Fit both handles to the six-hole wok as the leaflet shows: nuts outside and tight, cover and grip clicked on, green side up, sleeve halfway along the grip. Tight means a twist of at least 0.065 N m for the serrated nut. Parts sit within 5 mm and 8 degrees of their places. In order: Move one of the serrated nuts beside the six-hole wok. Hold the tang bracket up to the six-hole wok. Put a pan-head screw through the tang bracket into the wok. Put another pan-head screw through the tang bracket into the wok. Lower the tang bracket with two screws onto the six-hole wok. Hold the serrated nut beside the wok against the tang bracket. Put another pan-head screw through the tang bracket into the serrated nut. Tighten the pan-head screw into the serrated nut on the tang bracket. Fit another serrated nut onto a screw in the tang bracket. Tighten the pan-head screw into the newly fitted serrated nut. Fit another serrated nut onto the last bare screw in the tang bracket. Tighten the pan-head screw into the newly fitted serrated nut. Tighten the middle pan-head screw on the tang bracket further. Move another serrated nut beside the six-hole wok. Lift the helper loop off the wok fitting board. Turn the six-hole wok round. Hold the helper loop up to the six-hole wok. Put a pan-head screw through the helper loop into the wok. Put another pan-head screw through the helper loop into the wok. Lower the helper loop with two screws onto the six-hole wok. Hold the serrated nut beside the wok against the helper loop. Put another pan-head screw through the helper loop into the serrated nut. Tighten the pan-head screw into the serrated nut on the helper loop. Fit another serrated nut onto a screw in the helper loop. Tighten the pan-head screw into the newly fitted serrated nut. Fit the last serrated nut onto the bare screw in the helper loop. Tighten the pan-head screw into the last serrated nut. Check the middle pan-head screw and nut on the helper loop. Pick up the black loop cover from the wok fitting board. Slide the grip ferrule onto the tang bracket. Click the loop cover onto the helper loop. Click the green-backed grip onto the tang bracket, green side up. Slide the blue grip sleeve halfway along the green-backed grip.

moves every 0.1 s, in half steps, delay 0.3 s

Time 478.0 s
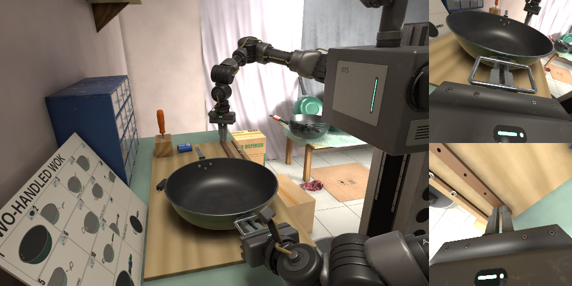C521 R503607538500600500405500532007e537512582 L514602381465525590593500536007e597548310

R504424414484492499500
R505436410481490498500e492470473
R504450403478488495500e488476470
R504464395475486494500
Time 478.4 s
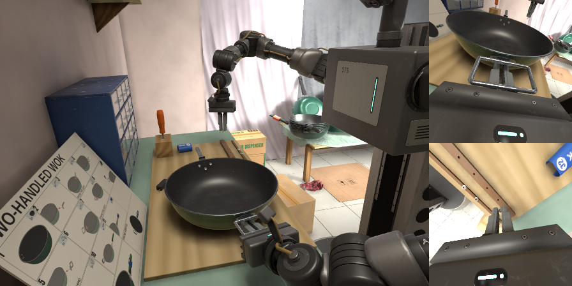C521 R503591527500600492404502529007e538505580 L514602381465525590593500536007e596548310

R503476384470482492500
R505488377465480492500
R505496377465482492500
R505498377466482494500e469528461
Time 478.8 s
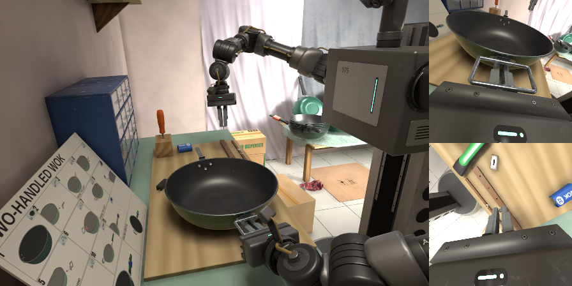C521 R504582509503598479403508521007e535500574 L514602381465525590593500536007e597548310

R504498375464482494500
R503498377463482497500
R504498379463484497500
R504498379463484497500
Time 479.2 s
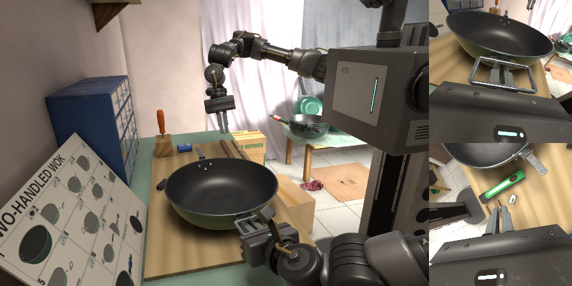C521 R504580484513590459401516505007e529505566 L514602381465525590593500536007e597548310

R503498377463486497500
R503498377462486500500
R503498377462486500500
R504496379462488500500
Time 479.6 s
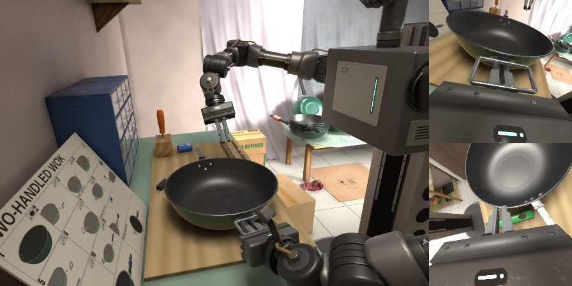C521 R505580456522576438402518487007e522514556 L514602381465525590593500536007e597548310

R502496380461490501500e484556432
R501496383461490502500e491556427
R503498386461490502500e491566423
R504504395463492502500
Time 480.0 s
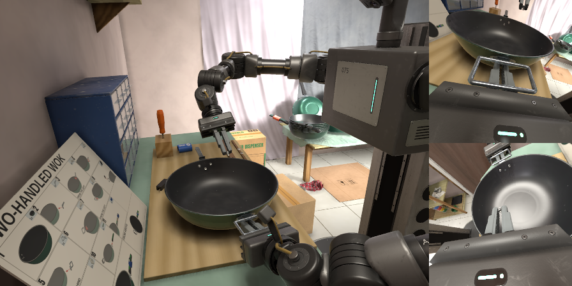C521 R506579431529558424405513473007e517525543 L514602381465525590593500536007e597548310

R505514407468494502500
R507528424478498501500
R510546436489500501500
R511558448
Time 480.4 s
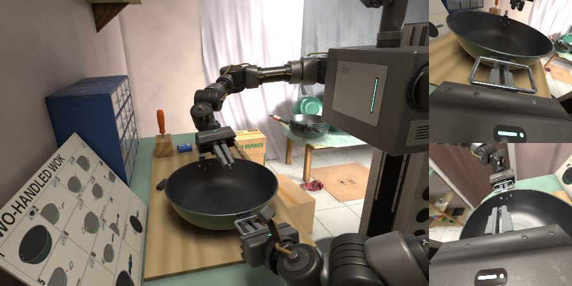C521 R506579409535538414407503464007e515537527 L514602381465525590593500536007e597548310

R513564457
R512558468
R509546476
R505528487
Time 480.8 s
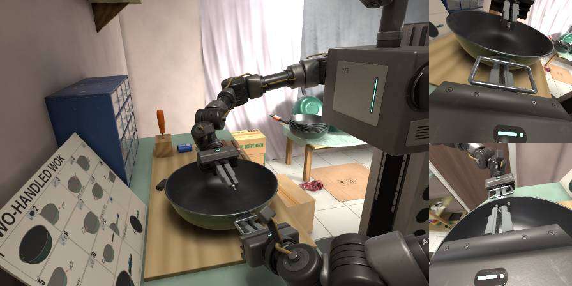C521 R508588396536531412407500463007e516548515 L514602381465525590593500536007e596548310

hold
hold
hold
hold
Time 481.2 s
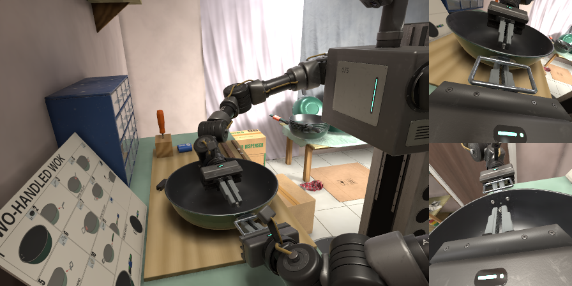C521 R510596392535531412407500463007e518554508 L514602381465525590593500536007e596548310

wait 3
R501502497495496513500
R503504492489492525500
R506504489487490530500
R506504489487490530500
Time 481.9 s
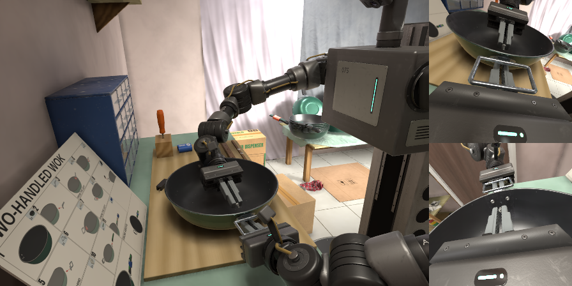C521 R510596392535532412407500463007e519554508 L514602381465525590593500536007e597548310

R504504489487488530500
R504504489487488530500
R504504489487490530500
R504504489489490529500
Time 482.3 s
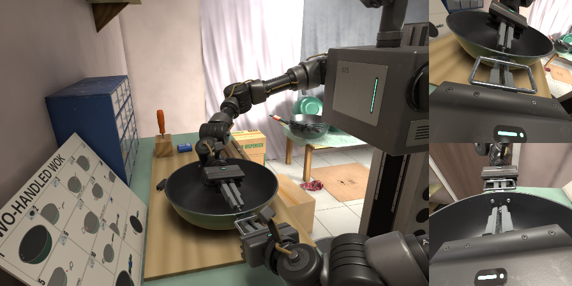C521 R510597390535532412411483459007e519553506 L514602381465525590593500536007e596548310

R504504489490492522500
R505504491495496513500
R504504494498498505500
R502500495
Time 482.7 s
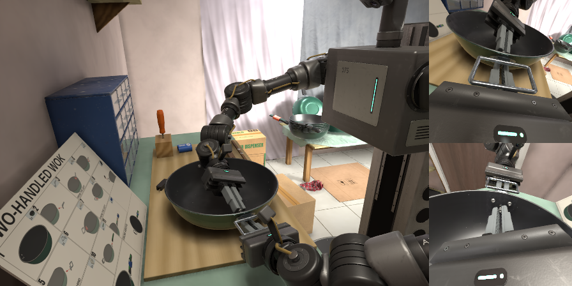C521 R511598388535532412421458454007e519552503 L514602381465525590593500536007e596548310

hold
R502500499
hold
hold
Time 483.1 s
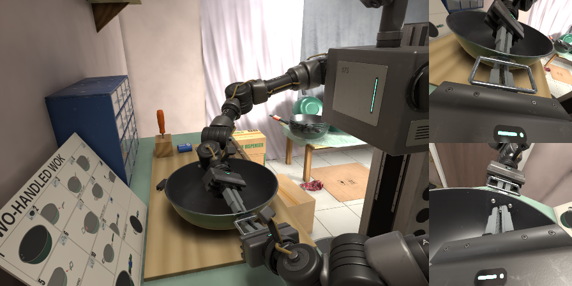C521 R512599386535532412425453453007e520552501 L514602381465525590593500536007e596548310

hold
R501500497
R502502495
R504502494
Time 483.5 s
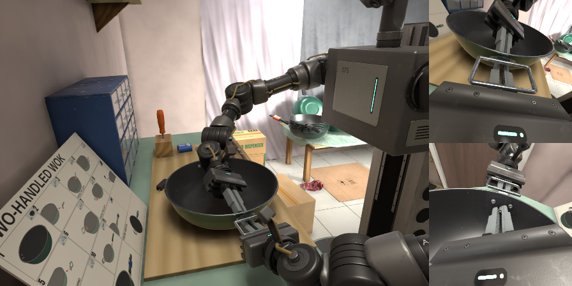C521 R512599386535532412425453453007e520552501 L514602381465525590593500536007e596548310

R502502495
R502502495
R503502497
R503500497
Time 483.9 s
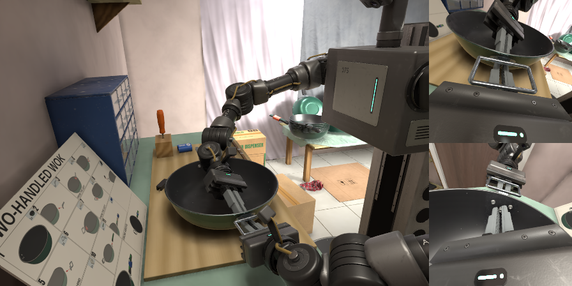C521 R512599385535532412425453453007e520553500 L514602381465525590593500536007e596548310

hold
hold
R502500499
R501502502
